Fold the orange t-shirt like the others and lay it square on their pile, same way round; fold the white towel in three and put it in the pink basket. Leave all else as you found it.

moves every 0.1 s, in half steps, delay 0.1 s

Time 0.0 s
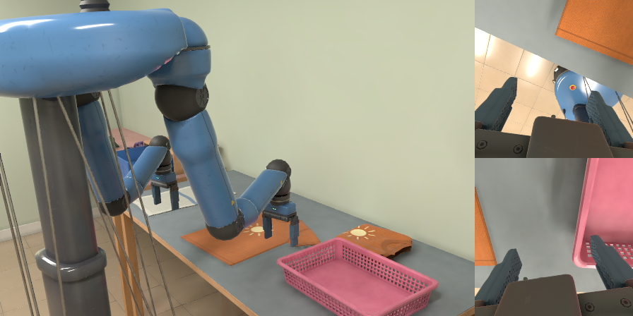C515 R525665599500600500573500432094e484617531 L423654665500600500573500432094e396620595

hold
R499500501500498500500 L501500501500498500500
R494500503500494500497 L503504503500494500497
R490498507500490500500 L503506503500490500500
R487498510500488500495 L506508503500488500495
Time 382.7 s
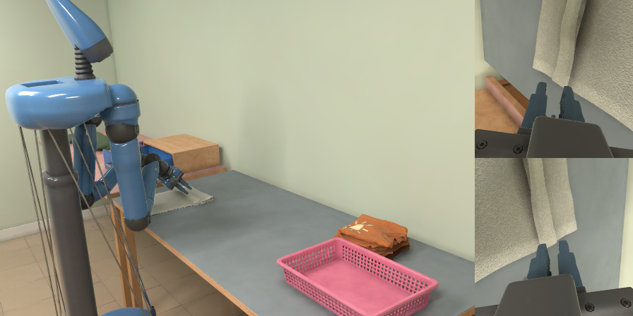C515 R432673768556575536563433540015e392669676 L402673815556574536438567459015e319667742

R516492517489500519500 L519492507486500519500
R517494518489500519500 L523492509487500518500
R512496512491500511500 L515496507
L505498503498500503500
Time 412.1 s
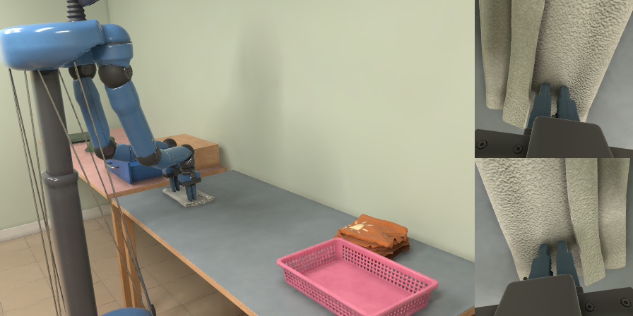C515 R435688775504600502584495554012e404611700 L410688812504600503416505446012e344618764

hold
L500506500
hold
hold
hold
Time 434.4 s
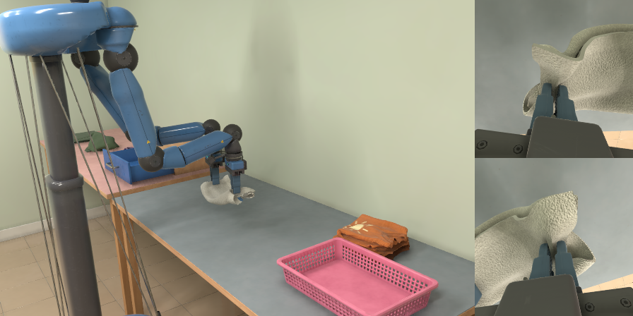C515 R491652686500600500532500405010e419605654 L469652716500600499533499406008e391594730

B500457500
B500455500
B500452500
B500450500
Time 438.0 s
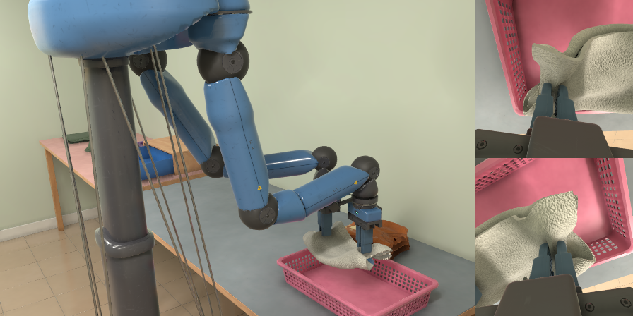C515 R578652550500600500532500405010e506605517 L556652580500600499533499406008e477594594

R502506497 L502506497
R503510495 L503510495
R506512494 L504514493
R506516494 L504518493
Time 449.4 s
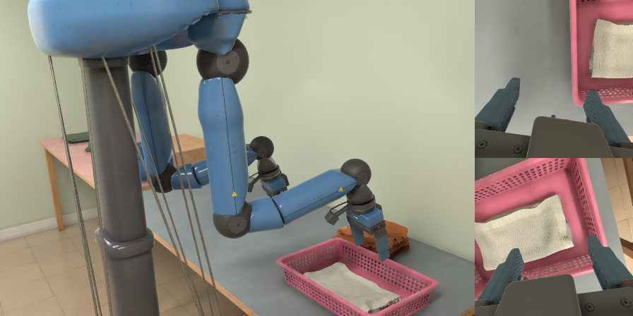C515 R580645536524596515542504409087e490606511 L525643608526596510532501405087e432606602

R499478497504496493500 L452490553501500494500
R500480496503496490504 L452492555501500494500
R500482496503496490500 L455494555501500494500
R499482497504498493500 L456496550503500495503
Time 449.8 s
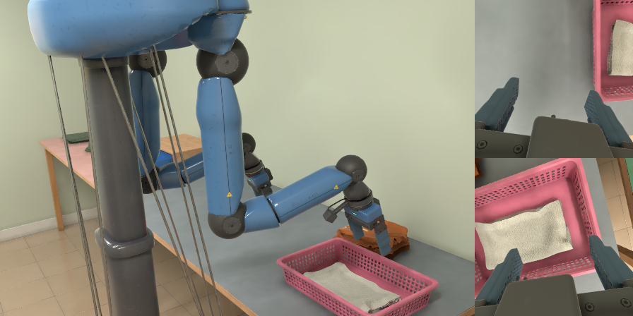C515 R580640535530594519545503411091e487606510 L514641620531594510532499405090e420605599

R499484497503498495500 L461496544503500495500
R499486497503498495500 L466498540502500497500
R499490497502498497500 L471498536502498497500
R499490497502498497503 L474500531
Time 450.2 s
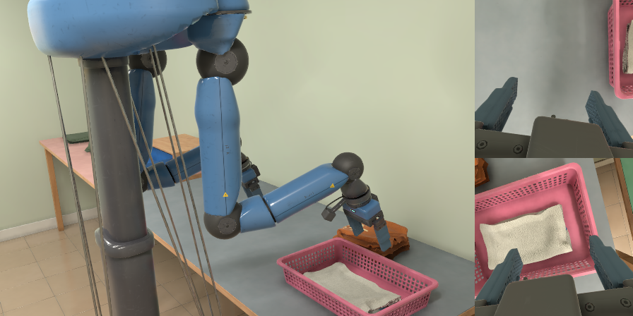C515 R580637535533592521546504412091e485606510 L506641629534593511532499405093e413604594

R499492497 L481500524501500498500
R501494498 L485500517
R500496500501500498500 L492500509501500498500
hold
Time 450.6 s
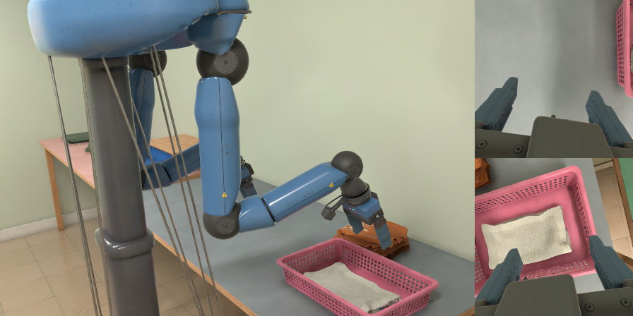C515 R580636535534591522547504412094e485606510 L503641633536593512532499405093e412603592

L500500500
hold
hold
hold
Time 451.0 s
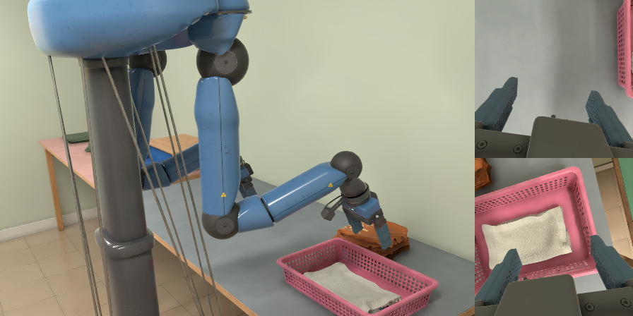C515 R580636535534591522547504412094e484606510 L503641633536593512532499405093e412603592

hold
R500500500
hold
hold
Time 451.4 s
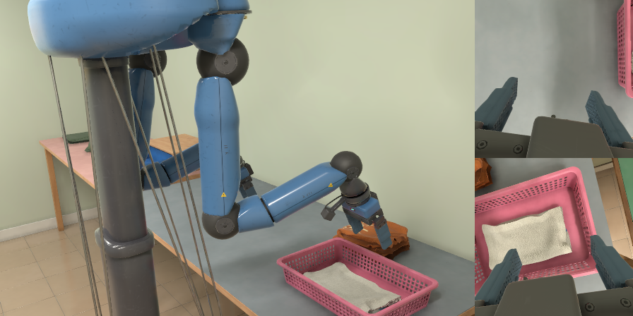C515 R580636535534591522547504412094e484606510 L503641633536593512532500405093e412603592

done
